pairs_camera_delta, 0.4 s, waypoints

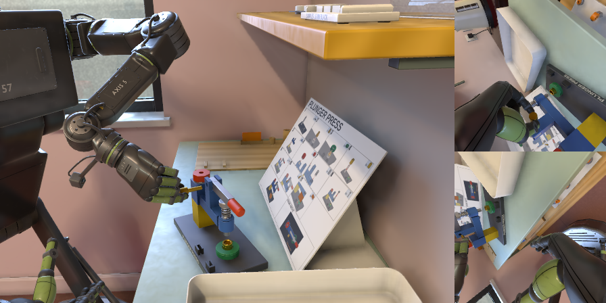R -259 198 612, 6 -52 85, 46 77 44, 96, tips 15 -12 123, 21 106 124, 4 106 125, -13 107 122, -28 104 102. L -96 81 739, 74 25 62, -41 -56 72, 3, tips 15 -34 124, 16 -61 125, 7 -45 62, -10 -43 56, -22 -41 51. Base. Camera 504, -3 -93 -37

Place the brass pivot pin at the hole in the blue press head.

L: position x=+7 y=-4 z=+4 rotation rx=+0.1 ry=+0.7 rz=-0.5 grip=-3 thumb thumb_x=+1 thumb_y=-15 thumb_z=-5 index index_x=+2 index_y=+15 index_z=-5 middle middle_x=+0 middle_y=+0 middle_z=+0 ring ring_x=+0 ring_y=+0 ring_z=+0 little little_x=+0 little_y=+0 little_z=+0 | base forward=+0 left=+0 turn_left=+0.0
